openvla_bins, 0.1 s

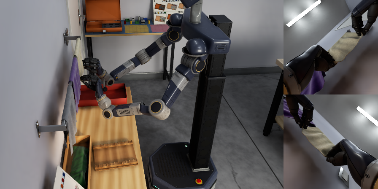R -350 -179 1717, -88 -18 -45, 47 -50 -72, 0, tips 16 39 126, 22 52 126, 4 48 126, -12 47 122, -28 49 109. L -324 -86 1563, -92 -37 -15, -39 92 8, 0, tips 15 -40 125, 22 -52 126, 4 -49 126, -13 -47 121, -28 -49 109. Base. Camera 1057, 1 -84 -54

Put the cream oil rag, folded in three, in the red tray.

128 128 128 128 128 128 0 128 130 127 128 127 127 128 126 127 128 128 128 128 128 128 128 128 128 128 128 128 0 128 128 128 128 128 128 128 128 128 128 128 128 128 128 128 128 128 128
